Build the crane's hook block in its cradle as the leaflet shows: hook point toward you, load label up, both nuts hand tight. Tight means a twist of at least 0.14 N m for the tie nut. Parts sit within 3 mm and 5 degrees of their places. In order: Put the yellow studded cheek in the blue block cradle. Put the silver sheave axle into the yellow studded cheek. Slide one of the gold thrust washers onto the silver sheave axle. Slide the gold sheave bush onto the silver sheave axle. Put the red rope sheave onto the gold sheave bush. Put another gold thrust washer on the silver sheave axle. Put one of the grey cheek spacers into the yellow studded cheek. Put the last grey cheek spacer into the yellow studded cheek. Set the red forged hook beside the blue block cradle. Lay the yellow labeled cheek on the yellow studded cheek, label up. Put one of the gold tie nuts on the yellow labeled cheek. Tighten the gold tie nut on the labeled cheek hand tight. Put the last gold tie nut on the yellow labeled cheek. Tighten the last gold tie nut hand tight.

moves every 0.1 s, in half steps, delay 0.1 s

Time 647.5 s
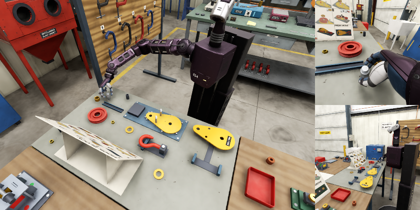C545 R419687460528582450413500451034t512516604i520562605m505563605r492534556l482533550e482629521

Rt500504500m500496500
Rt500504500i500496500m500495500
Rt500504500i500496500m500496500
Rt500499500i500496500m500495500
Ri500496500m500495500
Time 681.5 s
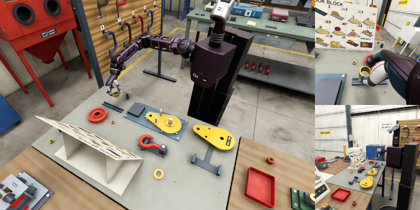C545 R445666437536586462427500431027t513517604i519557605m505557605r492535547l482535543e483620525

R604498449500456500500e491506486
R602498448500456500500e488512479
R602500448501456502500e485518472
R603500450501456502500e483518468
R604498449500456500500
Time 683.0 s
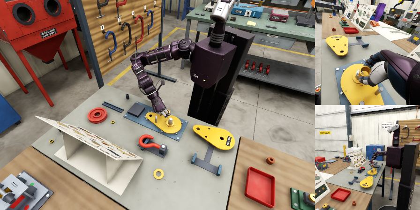C545 R521672403548587511522500402027t513517604i519557605m505557605r492535547l482535543e473638485

R528516489
R514510496
hold
R504500498
hold
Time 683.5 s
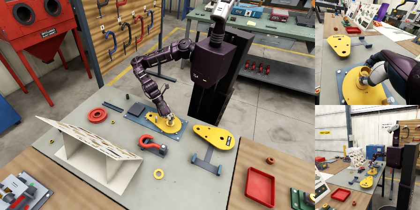C545 R523674402547587511523500403027t513517604i519557605m505557605r492535547l482535543e474640482

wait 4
R501500502
hold
hold
Rt500518495i500493498m499489495r500501499
hold
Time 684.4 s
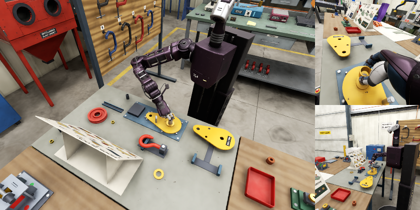C545 R523674402548587511522500403027t513517604i519557605m505557605r492535547l482535543e474640482

R502500499
R501510497
R501518497
R501518497500498500500
R502512499
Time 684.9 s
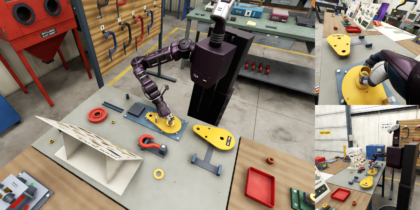C545 R523677402547587511523500403027t513517604i520556605m504557605r492536547l482535543e474642482

R502510499
R502508499
R502508499
R503508501
R503506501
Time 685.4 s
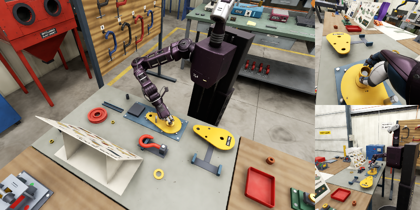C545 R523679402548587511523500403027t513517604i520556605m504557605r492536547l482535543e475643482

hold
hold
hold
R502514499
R502528499
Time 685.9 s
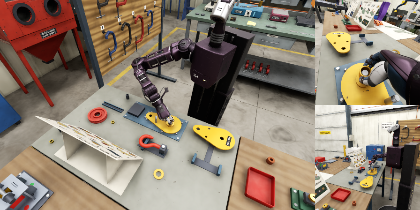C545 R523681402547587511523500403027t513517604i520556605m504557605r492536547l482535543e475643482

R502528499
R502518499
R502510499
hold
hold
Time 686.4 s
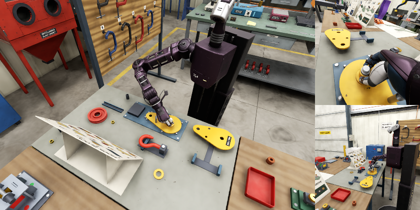C545 R522685402548587511523500403027t513517604i520556605m504557605r492536547l482535543e476646483

hold
Rt500510498i499497499m500495498
Rt499500500i500499500m500499500
Rt500498500i500502500m500502500
Rt500496500i500504500m500504500
Rt501491500i500513500m500512500r500500501l500500501
Rr500497503l501498502
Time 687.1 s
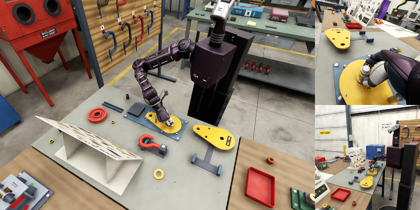C545 R523685402547587511523500403035t512513604i520560605m504561605r492536547l482535543e476645483

Rt500497500m501507500r500498505l500498504
Rr500499503l500499503
Rr500500502
Rt500501500r500501503l500500501
R502496499l500500501
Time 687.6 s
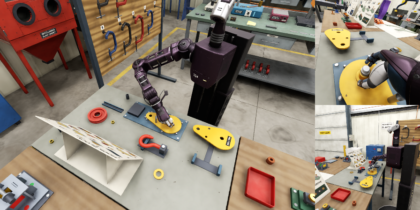C545 R522685402547587511523500403049t513508604i520570605m505570605r492534552l482533547e476645483

R502490499r500500503l500500501
R502478499l501500501
R503466501l501500501
R504458500l500500501
R502454499l500500502
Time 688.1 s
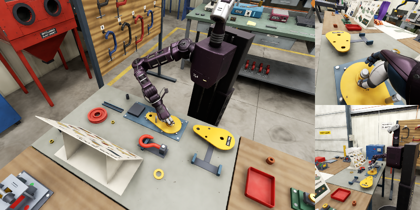C545 R523679402547587511523500403049t513509604i520570605m505570605r492534555l482533548e475643482

R502462499
R502472499
R502482499
R502490499
hold
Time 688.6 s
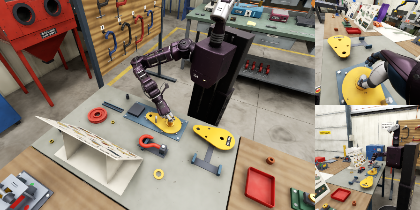C545 R522672402547587511523500403049t513509604i520570605m505570605r492534555l482533550e474640482

hold
R475498503500502500500
R443496506500506500500
R413494512499516503500
R393492517500528504500
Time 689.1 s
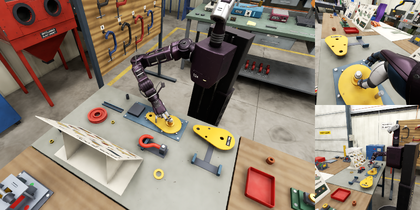C545 R512672403548587509518500402049t513509604i520570605m505570605r492534555l482533550e473638487

R380492518501540506500e497466561
R378494517502546508500
R378496517502548510500
R373496517502550510500
R373496517504550509500
